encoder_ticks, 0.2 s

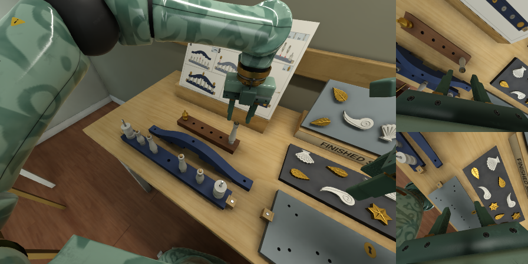R joints 122 64 -82 138 158 -125 71, 350 -245 208, 1 0 -100, 75 -66 1, 56. L joints 124 2 -106 78 144 -97 99, 517 -34 158, -1 0 -100, -1 -100 0, 42. Torso joints 221. Base. Head 13 50. Camera 194 16 450, 63 14 -76, 22 -98 0
3438,2779,1115,3615,3841,626,2861,56,3460,2076,845,2936,3684,940,3179,42,221,0,0,2048,2192,2615

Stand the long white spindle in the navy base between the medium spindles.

3437,2780,1116,3615,3841,626,2860,56,3456,2069,846,2916,3679,939,3171,42,221,0,0,2048,2191,2615
